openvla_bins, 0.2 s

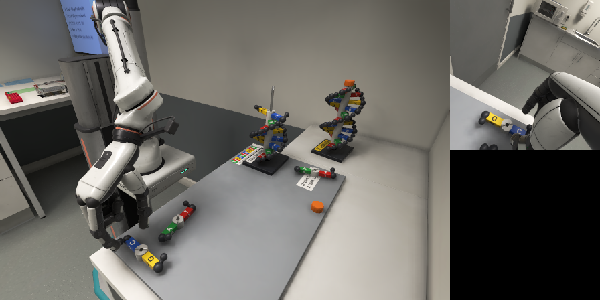R -210 177 505, 18 91 36, -61 39 -69, 29, tips 21 32 176, 22 101 178, 9 62 105, -14 57 94, -30 55 85. Base. Camera 1373, -1 -88 -48

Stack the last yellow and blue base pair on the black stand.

129 136 134 128 128 128 41 128 131 128 128 124 127 128 128 128 128 128 128 128 128 128 128 128 128
